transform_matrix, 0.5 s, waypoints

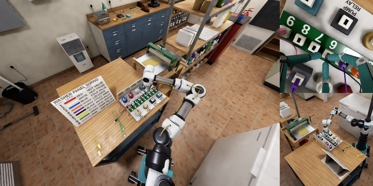R 294 -631 77, 1 1 -100, 51 86 2, 15, tips 0 -20 200, 8 5 199, -11 4 200. Base. Head -71 56. Camera 179 -76 901, 18 -53 -83, -95 -32 0
matrix: -0.862 0.507 0.012 0.294 0.507 0.862 0.015 -0.631 -0.003 0.019 -1.000 0.077; gripper: 0.015; thumb: 0.000 -0.020 0.200; index: 0.008 0.005 0.199; middle: -0.011 0.004 0.200
base: 0.000 0.000 0.000
head: -1.246 0.975

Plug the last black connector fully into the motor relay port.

matrix: -0.737 0.675 0.030 0.315 0.676 0.734 0.064 -0.591 0.021 0.068 -0.997 0.155; gripper: 0.045; thumb: 0.000 -0.028 0.200; index: 0.025 0.015 0.199; middle: -0.025 0.014 0.199
